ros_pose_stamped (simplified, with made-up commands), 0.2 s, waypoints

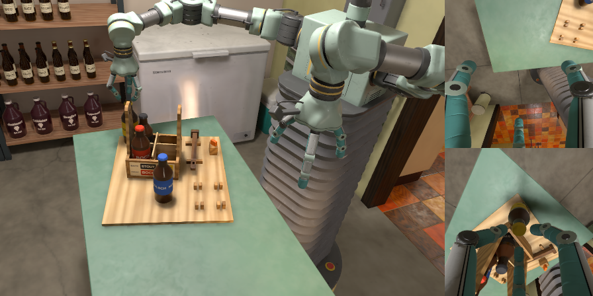R 558 -492 216, 0 0 -100, -98 22 0, 43, tips 0 -30 146, 26 15 146, -26 15 147. L 545 244 411, -1 0 -100, 7 -100 0, 142, tips 0 82 147, 71 -41 147, -71 -41 147. Base. Camera 1089 536 860, -57 -56 -61, -75 66 8
right_pose: {position: {x: 0.5583, y: -0.4919, z: 0.2164}, orientation: {x: -0.624, y: 0.781, z: 0.000, w: 0.000}}
right_gripper: {position: 0.0434}
right_thumb: {thumb_x: 0.0000, thumb_y: -0.0297, thumb_z: 0.1461}
right_index: {index_x: 0.0257, index_y: 0.0147, index_z: 0.1465}
right_middle: {middle_x: -0.0257, middle_y: 0.0152, middle_z: 0.1466}
left_pose: {position: {x: 0.5448, y: 0.2437, z: 0.4114}, orientation: {x: 0.999, y: 0.034, z: -0.003, w: 0.001}}
left_gripper: {position: 0.1421}
left_thumb: {thumb_x: 0.0000, thumb_y: 0.0820, thumb_z: 0.1466}
left_index: {index_x: 0.0711, index_y: -0.0410, index_z: 0.1465}
left_middle: {middle_x: -0.0711, middle_y: -0.0411, middle_z: 0.1465}
base: {forward: 0.0000, left: 0.0000, turn_left: 0.000}

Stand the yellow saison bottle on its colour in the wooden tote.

right_pose: {position: {x: 0.5575, y: -0.4919, z: 0.2120}, orientation: {x: -0.625, y: 0.781, z: 0.001, w: -0.001}}
right_gripper: {position: 0.0433}
right_thumb: {thumb_x: 0.0000, thumb_y: -0.0289, thumb_z: 0.1461}
right_index: {index_x: 0.0251, index_y: 0.0141, index_z: 0.1461}
right_middle: {middle_x: -0.0257, middle_y: 0.0154, middle_z: 0.1466}
left_pose: {position: {x: 0.5448, y: 0.2437, z: 0.4115}, orientation: {x: 0.999, y: 0.034, z: -0.003, w: 0.002}}
base: {forward: 0.0001, left: 0.0002, turn_left: 0.000}
